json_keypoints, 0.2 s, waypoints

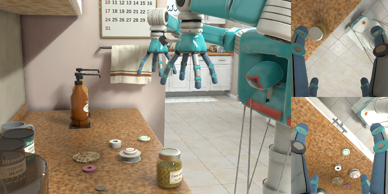R 432 -259 244, 0 0 -100, 0 100 0, 126, tips 0 -73 123, 72 0 123, 0 72 123, -72 0 123. L 424 146 269, 0 0 -100, 0 -100 0, 126, tips 0 73 123, 73 0 123, 0 -73 123, -73 0 123. Camera 681 956 395, -16 -97 -20, -99 16 1
{"right": {"points": [432.3, -259.2, 363.8, 432.1, -332.3, 243.8, 432.1, -186.2, 243.9], "thumb": [0.0, -72.5, 123.2], "index": [72.3, 0.0, 123.3], "middle": [0.0, 72.3, 123.3], "ring": [-72.3, 0.0, 123.3]}, "left": {"points": [424.7, 146.3, 389.1, 424.5, 73.3, 269.1, 424.4, 219.4, 269.2], "thumb": [0.0, 72.7, 123.1], "index": [72.8, 0.0, 123.1], "middle": [0.0, -72.8, 123.1], "ring": [-72.8, 0.0, 123.1]}}

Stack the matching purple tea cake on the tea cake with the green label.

{"right": {"points": [432.1, -259.3, 355.5, 432.1, -332.3, 235.4, 432.0, -186.2, 235.5]}, "left": {"points": [424.5, 146.3, 380.8, 424.4, 73.2, 260.8, 424.4, 219.3, 260.8]}}
